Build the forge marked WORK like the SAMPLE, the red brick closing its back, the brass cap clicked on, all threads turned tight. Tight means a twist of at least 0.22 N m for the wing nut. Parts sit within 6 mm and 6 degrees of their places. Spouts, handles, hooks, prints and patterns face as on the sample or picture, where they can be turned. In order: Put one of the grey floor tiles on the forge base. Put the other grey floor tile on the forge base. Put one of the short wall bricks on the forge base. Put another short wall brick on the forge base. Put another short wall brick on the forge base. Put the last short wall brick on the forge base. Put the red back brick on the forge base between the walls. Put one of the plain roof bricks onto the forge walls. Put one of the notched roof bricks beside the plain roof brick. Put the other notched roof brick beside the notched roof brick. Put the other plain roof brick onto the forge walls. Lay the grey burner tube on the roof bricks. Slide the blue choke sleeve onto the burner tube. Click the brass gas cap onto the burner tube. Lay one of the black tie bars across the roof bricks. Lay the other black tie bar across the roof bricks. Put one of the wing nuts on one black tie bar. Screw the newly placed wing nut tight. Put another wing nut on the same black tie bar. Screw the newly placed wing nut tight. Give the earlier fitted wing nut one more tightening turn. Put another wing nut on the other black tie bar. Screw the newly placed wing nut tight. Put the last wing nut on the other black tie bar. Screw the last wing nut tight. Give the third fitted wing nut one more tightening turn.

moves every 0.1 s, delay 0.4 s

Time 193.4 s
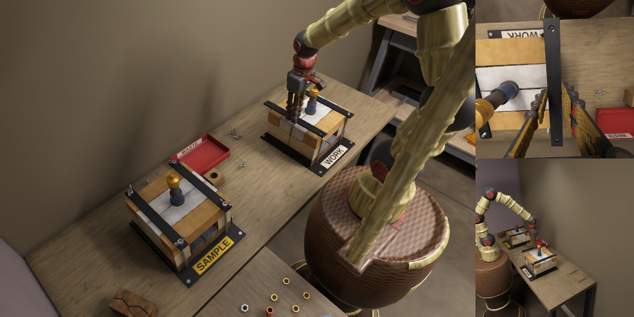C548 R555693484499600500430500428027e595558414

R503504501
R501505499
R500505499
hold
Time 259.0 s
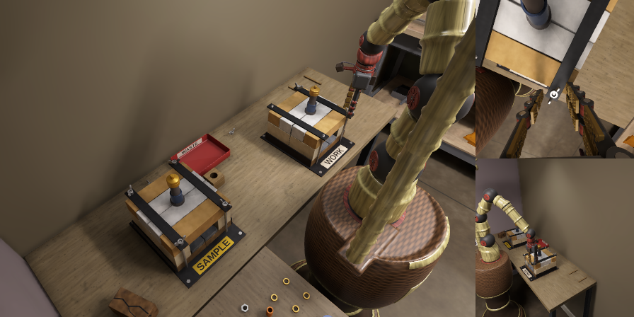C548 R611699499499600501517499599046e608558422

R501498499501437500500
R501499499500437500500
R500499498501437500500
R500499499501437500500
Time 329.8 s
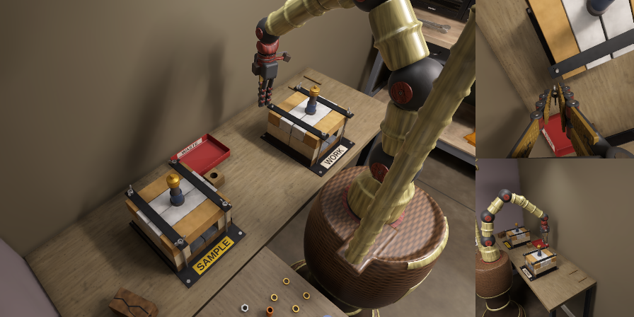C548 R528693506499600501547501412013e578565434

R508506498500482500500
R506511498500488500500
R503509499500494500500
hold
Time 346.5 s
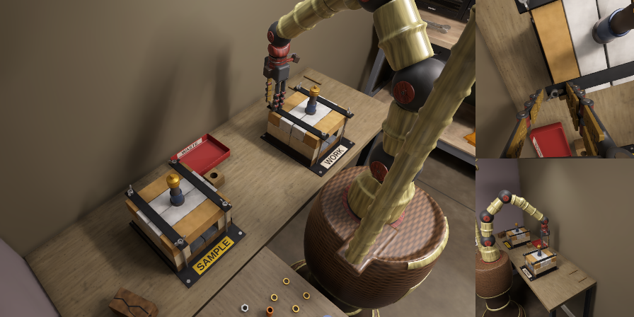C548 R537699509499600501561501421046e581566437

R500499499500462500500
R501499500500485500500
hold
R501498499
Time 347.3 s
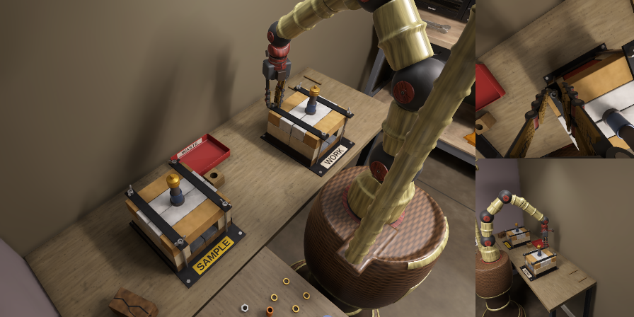C548 R538699510500600501595500532022e581566437

R500498499
hold
hold
hold
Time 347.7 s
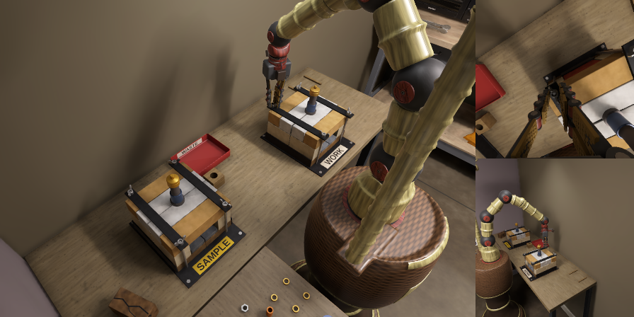C548 R537699510500600501595500531018e580566437

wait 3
R500498498
hold
hold
R501498499
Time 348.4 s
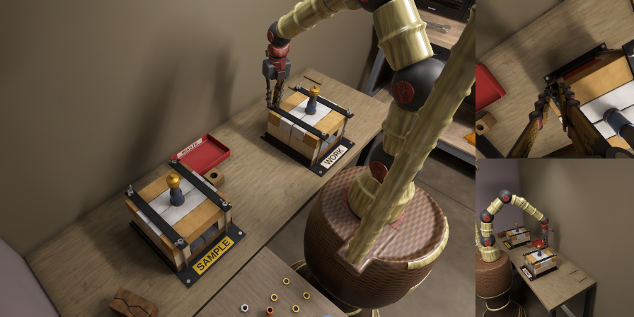C548 R537699510499600501595500531016e580566437

R501498499500504500484
R501498499500525500500
R501498499500547500500
R500499499500560500500
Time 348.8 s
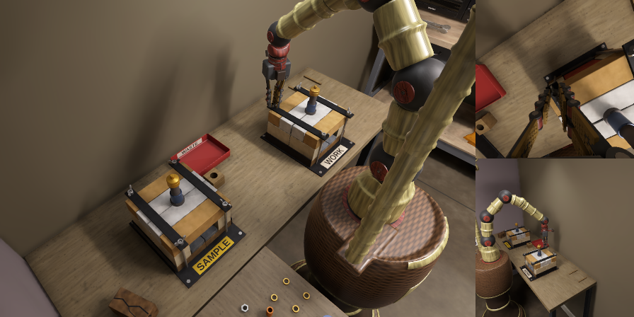C548 R537699509499600501595500531016e580566437

R501498499500563500500
R501498499500563500500
R501498499500563500500
R501498499500563500500
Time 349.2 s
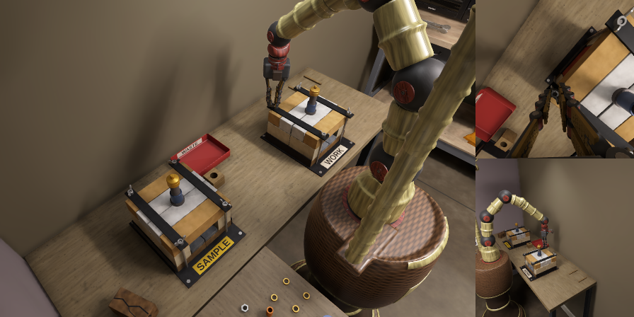C548 R537698509499600501599501487014e581566436

R501498499500563501500
R501498499500563501500
R501498499500563501500
R501498499500563501500
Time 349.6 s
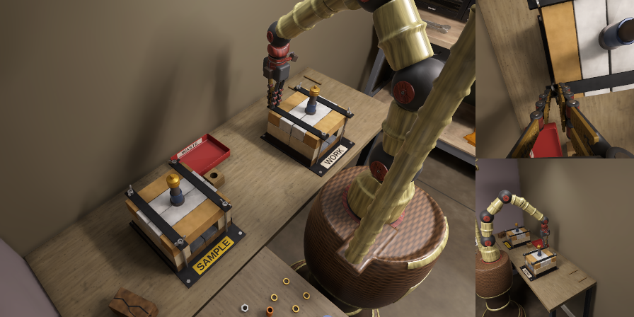C548 R537699509500600501551501414013e580566436

R501498498500563501500
R501498498500563501500
R500498499500563501500
R500498499500563501500
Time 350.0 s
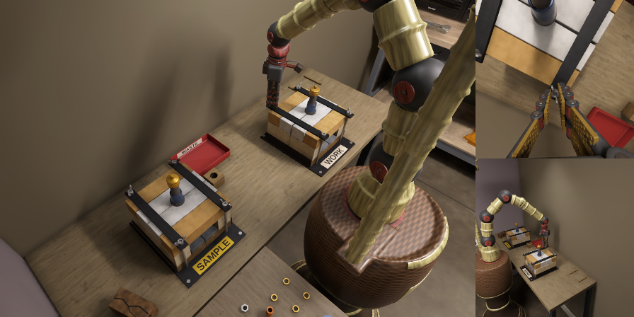C548 R537699510500600501465501406013e581566436

R500498499500563501500
R500498499500563501500
R500498499500563501500
R500498499500563501500
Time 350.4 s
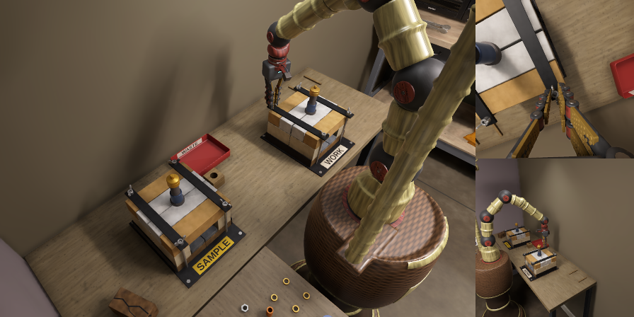C548 R537699509500600501405501469013e580566436

R500498499500563501500
R500498499501563501500
R500498499501563501500
R500498499501563501500
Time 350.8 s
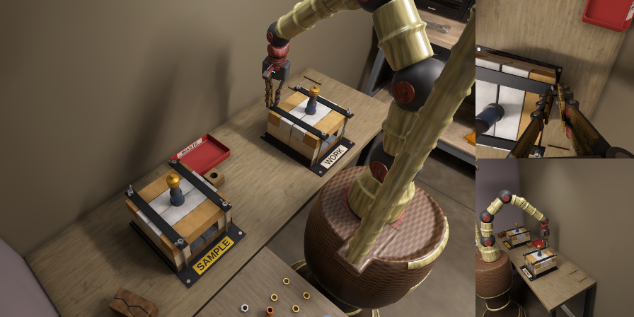C548 R537699509500600501417500555013e580566437

R500498500501563501528
R500497500501563501500
R501497500501559501533
R501497500501538501500
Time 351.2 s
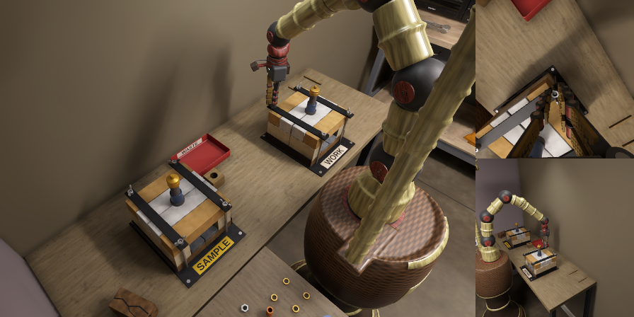C548 R537699509500600501492499600013e580566437

hold
R501498499500502500500
hold
hold
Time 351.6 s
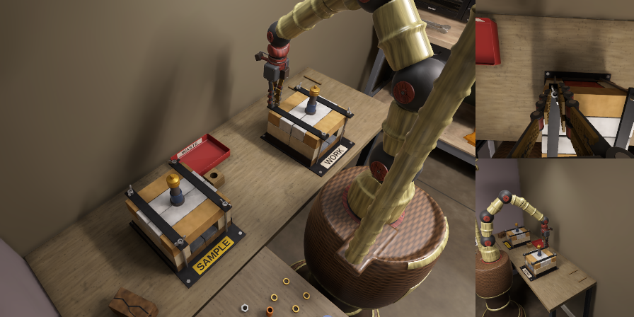C548 R537699509499600501569500572014e580566437

R501499499
hold
hold
hold
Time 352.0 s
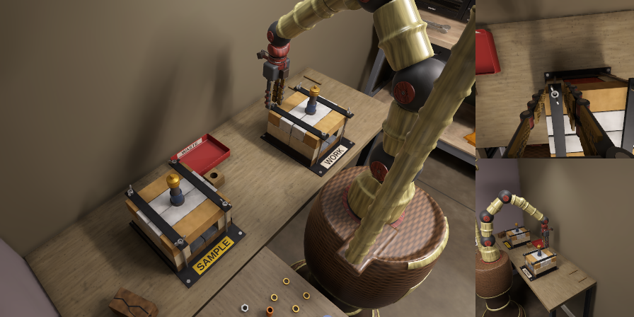C548 R537698509499600501573500569042e581566437

R501499499500475500500
R501499499500450500500
R501498499500438500500
R501498499500438500500
R501498500501437500500
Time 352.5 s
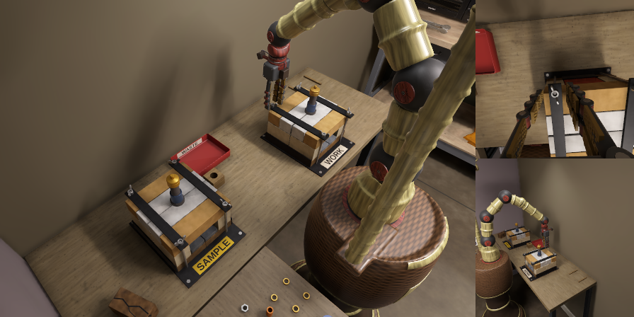C548 R537698509499600501571500571046e581566436

R501499500501437500500
R501498499500437500500
R501498499500437500500
R501498500500437500500
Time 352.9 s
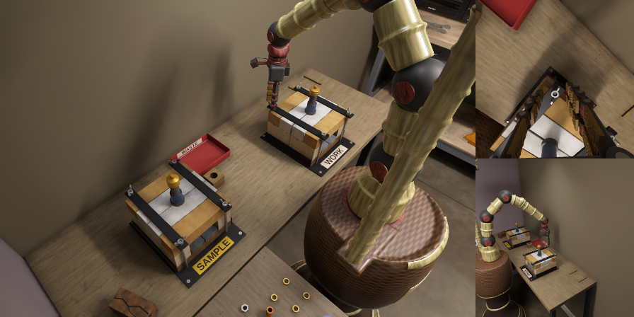C548 R537698509499600501492499600046e581566436

R501499499500438499500
R501499499500438499500
R501499499500437500500
R501498500500437500500
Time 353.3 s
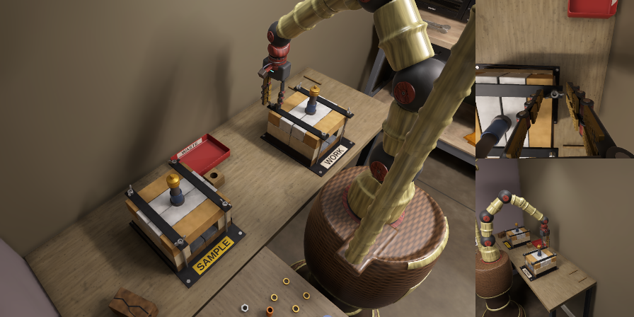C548 R537698509499600501416499555046e581566436

R501498499500437500500
R501498499500437500500
R501499499500437500500
R501499500501438500500
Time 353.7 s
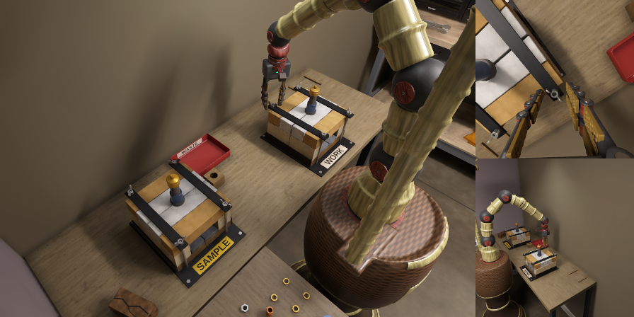C548 R537699509499600501405500469046e581566436

R501499500501438500500
R501498499500437500500
R501498499500437500500
R501498499500437500500
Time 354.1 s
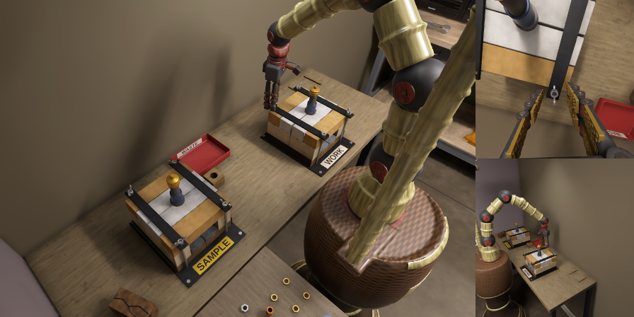C548 R537699509499600501465501406046e581566436

R501499499500437500500
R500499500501437500500
R500499500501438500476
R501498499500438500500
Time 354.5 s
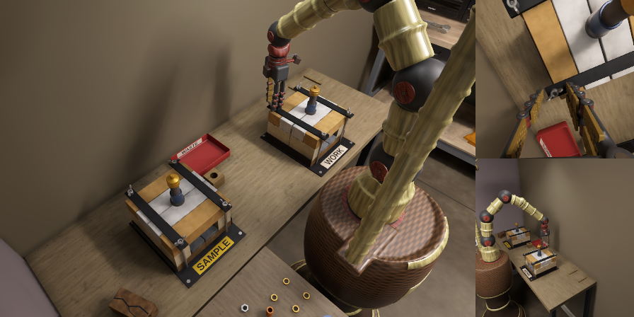C548 R537698509499600501552501414046e581566436

R501498499500441500472
R501498499500462500500
R501499499500485500500
hold
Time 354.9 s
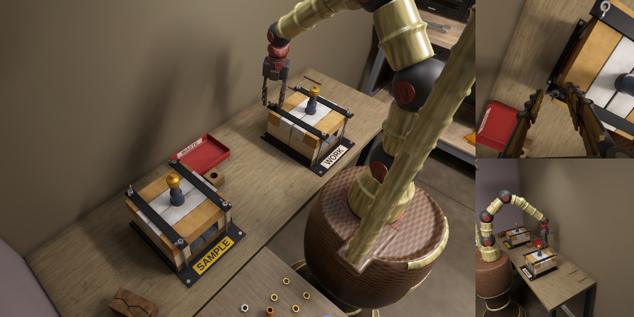C548 R537699509499600501599501487046e581566436

hold
hold
hold
hold
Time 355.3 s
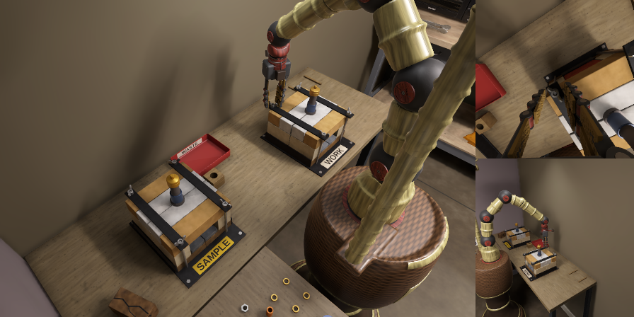C548 R537699509499600501595500532034e581566437

hold
hold
R500498499501525500481
R500498499501550500500
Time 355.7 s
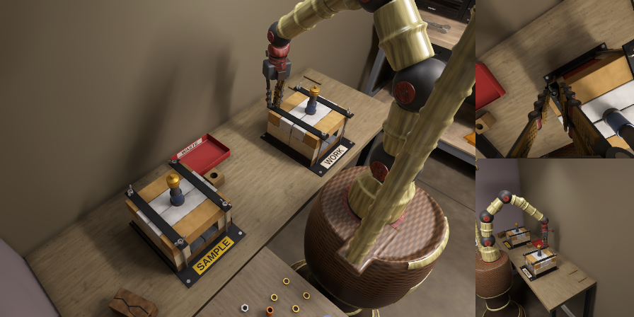C548 R537699509500600501595500532018e580566437

R500498499500563501500
R500498499500564501500
R501498499500563500500
R501498499500563500500
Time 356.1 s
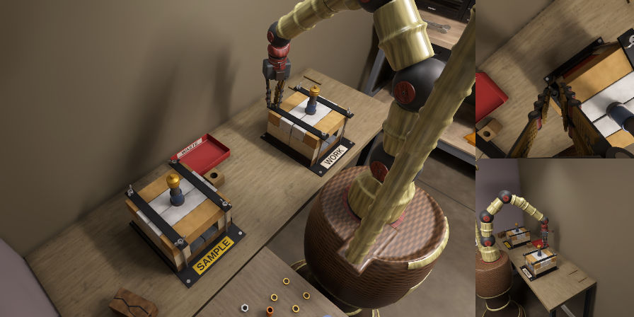C548 R537699509500600501599500510018e580566437

R501498499499563500500
R501497499499563501500
R501497499500563501500
R501497499500563501500
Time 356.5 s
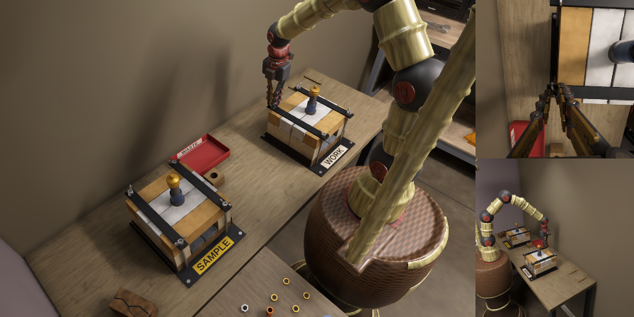C548 R537699509500600502570501428013e581566436

R501497499500563501500
R500497499500563501500
R500497499500563501500
R500497499500563501500
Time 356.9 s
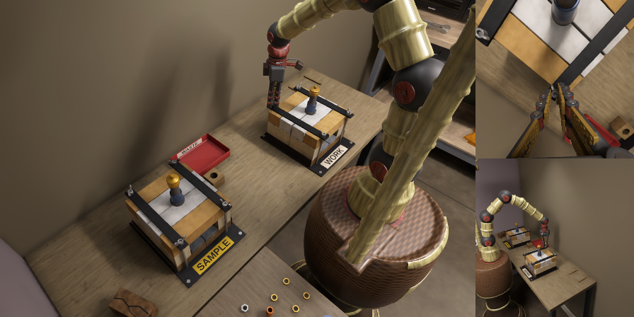C548 R537699510500600501487501401013e581566436

R500497499500563501500
R500497499500563501500
R500497499500563501500
R500497499500563501500
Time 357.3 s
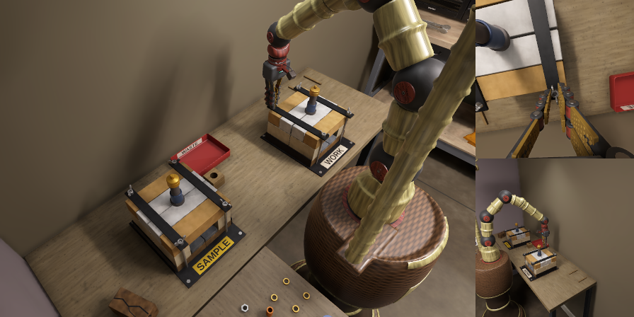C548 R537699509500600501414501449013e580566436

R500497499500563501500
R500497499501563501500
R500497499501563501500
R500497499501563501500
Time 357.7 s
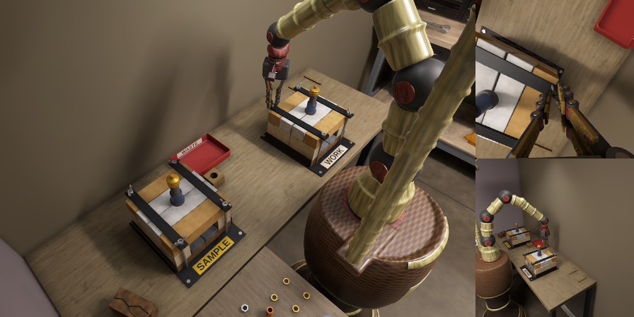C548 R537699509500600501406500535013e580566437

R500497499501563501500
R500497500501563501528
R501497500501563501500
R501497500501559501533
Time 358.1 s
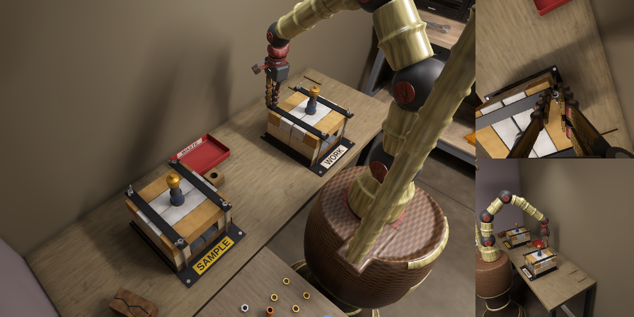C548 R537699509500600501469499595013e580566437

R501497499500538500500
R501499498500515500500
hold
hold
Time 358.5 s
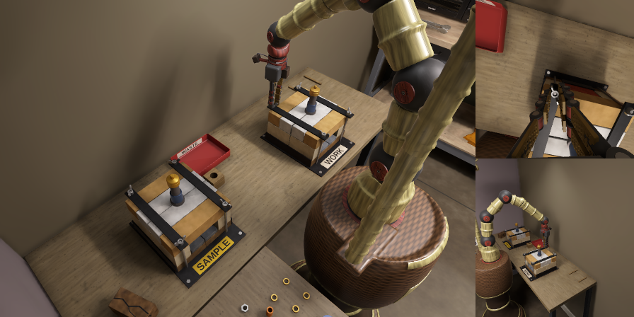C548 R537699510499600501555499583017e580566437

hold
hold
hold
R501498499500475500500
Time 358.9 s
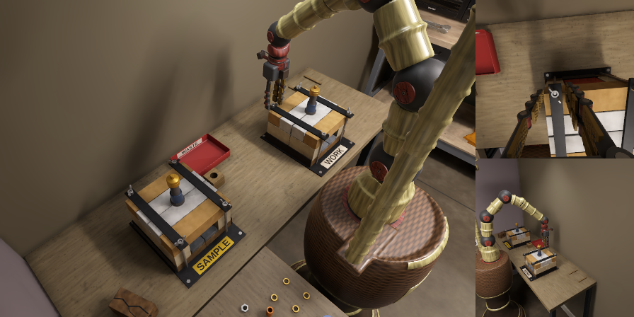C548 R537699509499600501573500569046e581566436

R501498499500450500500
R501498499500438500500
R501499500500438500500
R501499500500438500500
R501499499500437500500
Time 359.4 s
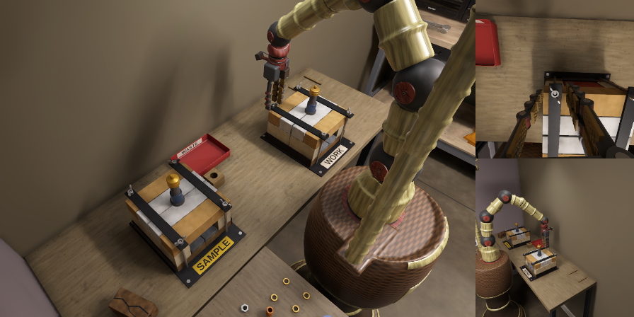C548 R537698509499600501555499583046e581566436

R501498499500437500500
R501498499501437500500
R501498500501438500500
R501499499500438499500
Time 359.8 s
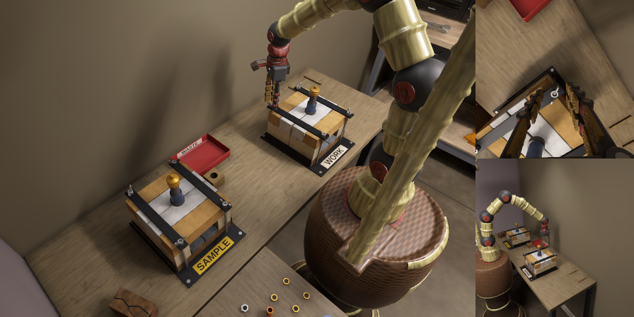C548 R537699509499600501470499595046e581566436

R501499499500437499500
R501499499500437500476
R501498499500438500500
R501498500500442500472
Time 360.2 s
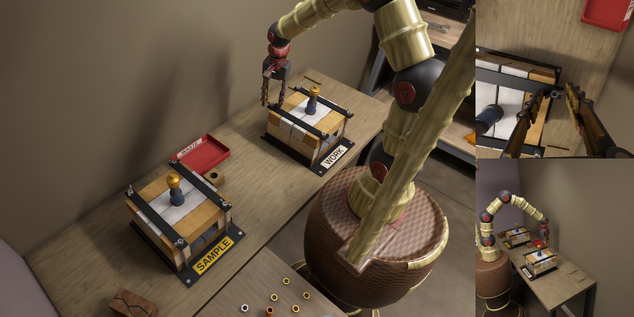C548 R537698509499600501407499536046e581566436

R501498500500462500500
R501499499500485500500
hold
hold
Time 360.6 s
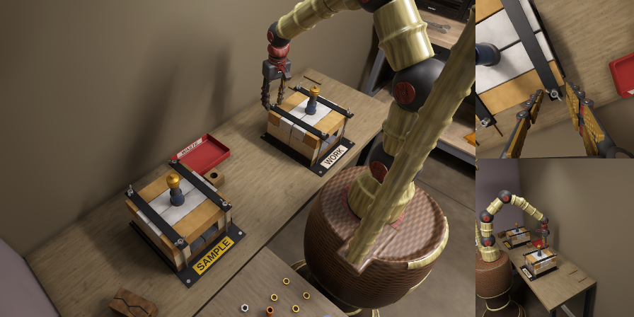C548 R537698509499600501413500450046e581566436

hold
hold
R502498500500500500497
hold
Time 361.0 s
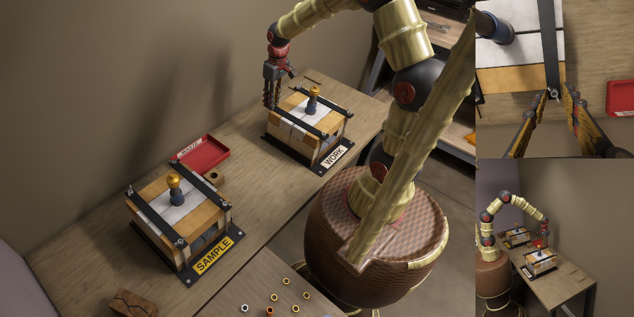C548 R537699509499600501427500431027e581566436

hold
R501498500500500500496
R501498500500500500509
hold
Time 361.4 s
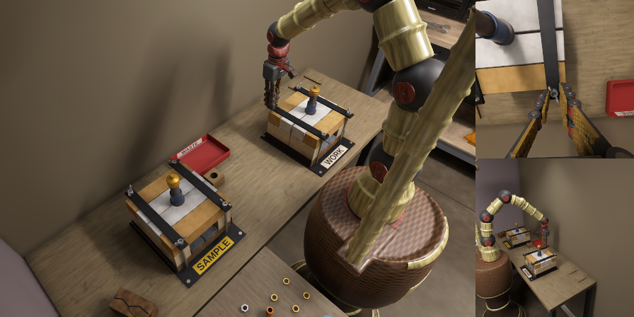C548 R537699509500600501427500431018e581566436

hold
hold
hold
hold
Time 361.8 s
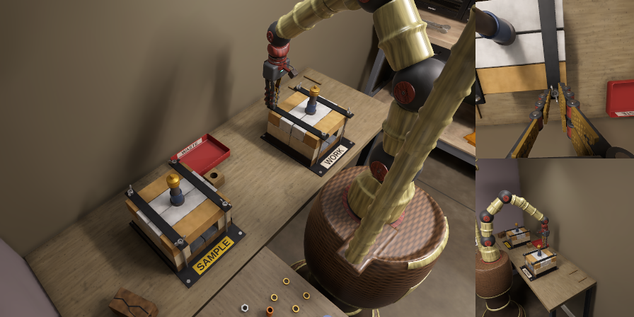C548 R537699509500600501427500431015e580566437

hold
hold
hold
hold
R501498499500512500482
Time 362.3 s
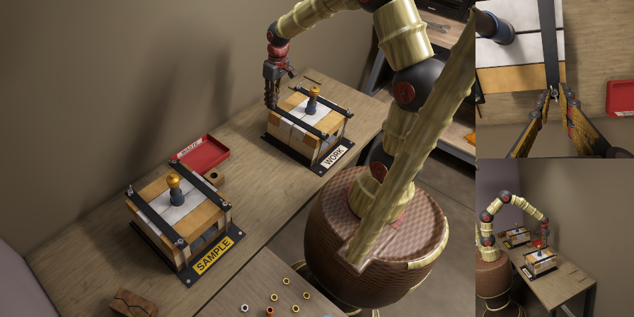C548 R537698509500600501427500431017e580566436

R501498499500525500500
R501499499500531500500
R501499500500531500500
R501499500500531500500
R500498500500532501500
R500498499500532501500
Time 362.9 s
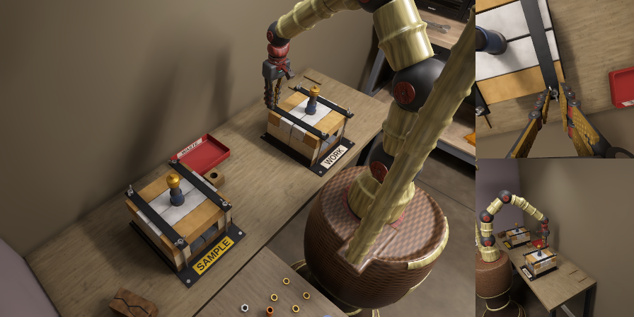C548 R537698509500600501414500449018e580566436

R500498500501531500500
R500498500501531500500
R500498500501531501500
R500498500500531501500
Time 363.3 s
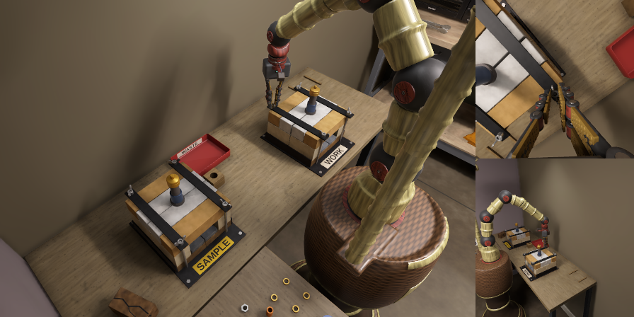C548 R537699509500600500400500492013e580566437

R500498500500531501500
R500498500500531501500
R500498500501531500500
R500498500501532500500
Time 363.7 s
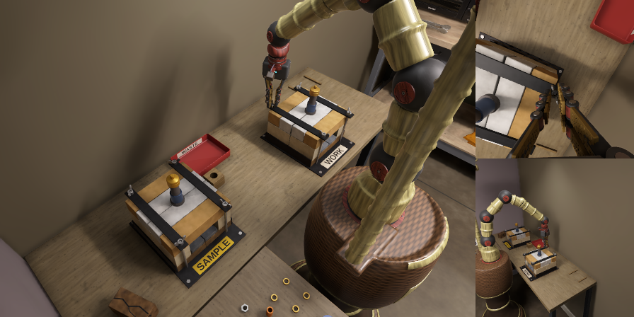C548 R537699509500600501407500536013e580566437

R500498500501532500500
R500498500500531501500
R500498500501531501500
R500498500501532501500
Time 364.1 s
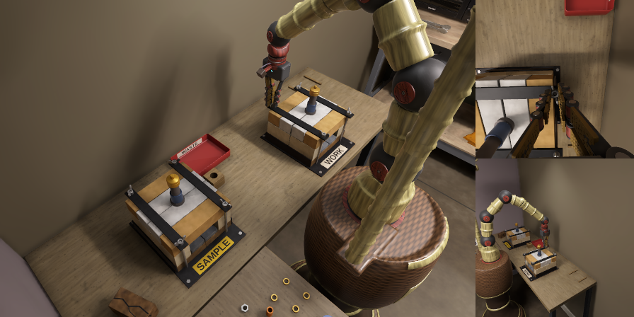C548 R537699509500600501431500573013e580566437

R500498500501532500500
R500498500500525500500
R501499499500493500500
hold
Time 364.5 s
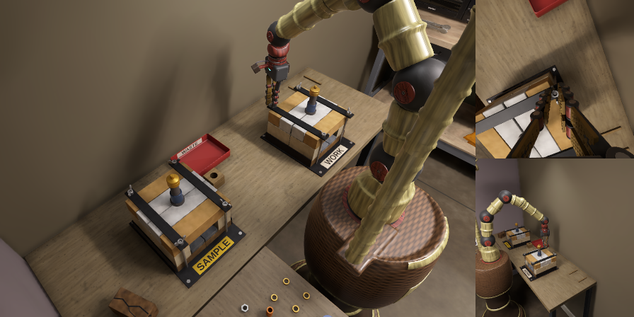C548 R537699509500600501468499595013e580566437

hold
hold
hold
R501498499500499500523
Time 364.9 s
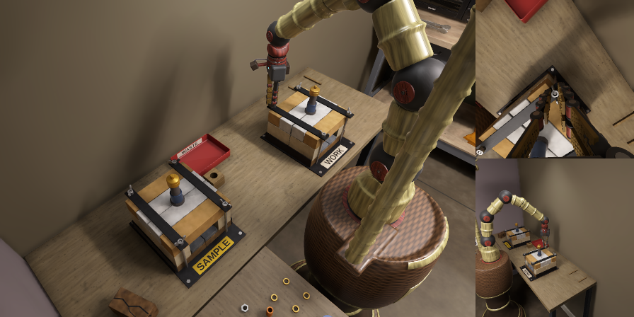C548 R537699509500600500480500598013e580567437

hold
hold
hold
hold
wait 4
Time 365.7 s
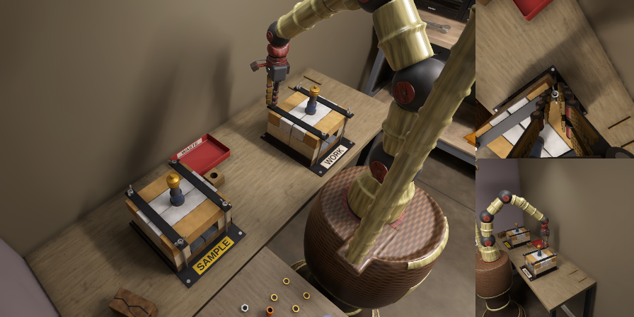C548 R537699509500600500479500598013e580566437

R500499500
hold
hold
hold
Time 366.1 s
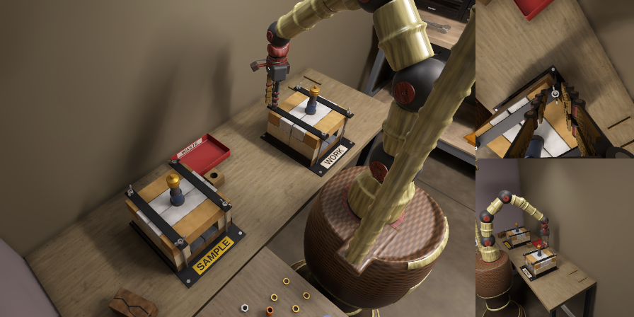C548 R537698509500600500478500598032e580566437

hold
R502485499
R503474498500498501500
R509471492500488501500
R518480483500477500500
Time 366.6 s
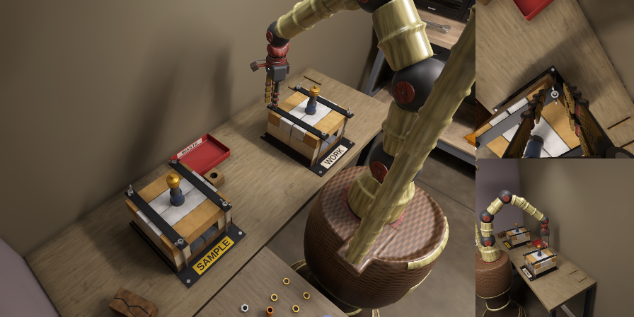C548 R537699509500600500478500598036e580566437

R524488477500468500500
R527494474500463500500
R528496474500461500500
R528497474500461500500
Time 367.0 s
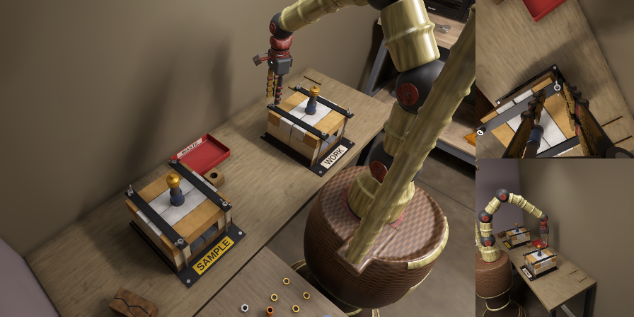C548 R539690507499600501467499594036e583563432

R528498474500461500500
R529499473500461500500
R528499473500461499500
R528499473500461499500
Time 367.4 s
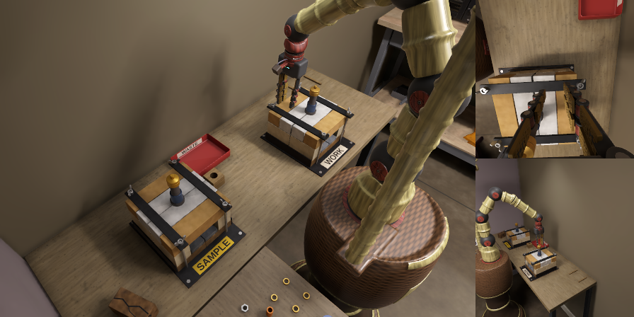C548 R550688497499600501424498565036e591559422

R528500474500461499500
R528502475500461500500
R526504476500463500500
R524506477500466499500
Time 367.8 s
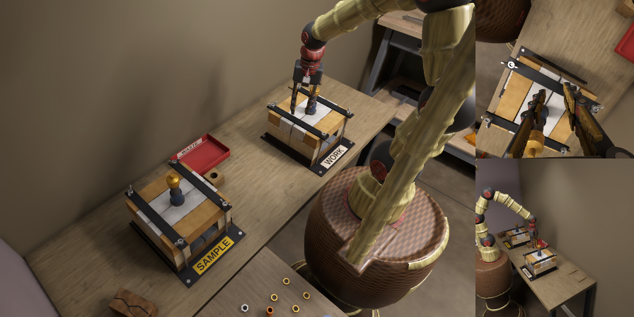C548 R561688486499600501401498515036e598556411

R521508480500470499500
R519509482500474499500
R516512486500479500500
R512515489500484500500
